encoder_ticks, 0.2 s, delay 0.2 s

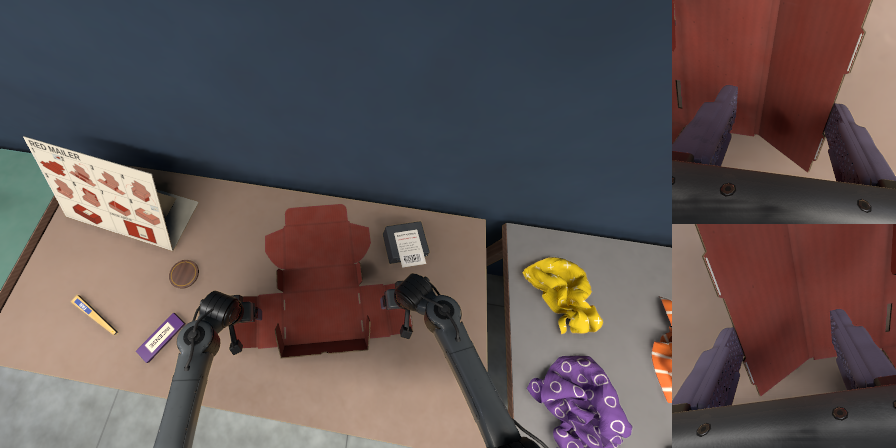R joints -10 10 -15 88 -28 -73 39, 324 -182 64, 0 1 -100, -8 100 1, 72. L joints -20 5 3 94 -22 -73 25, 285 267 64, 0 -1 -100, -9 100 -1, 72. Torso joints 669. Base. Head 0 69. Camera 216 0 996, 36 0 -93, 0 -100 0
1934,2163,1881,3045,1734,1213,2487,72,1819,2103,2086,3115,1800,1217,2331,72,669,0,0,2048,2048,2830

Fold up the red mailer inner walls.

1936,2149,1890,3037,1721,1222,2482,70,1823,2088,2095,3111,1785,1224,2326,70,667,0,0,2048,2048,2830
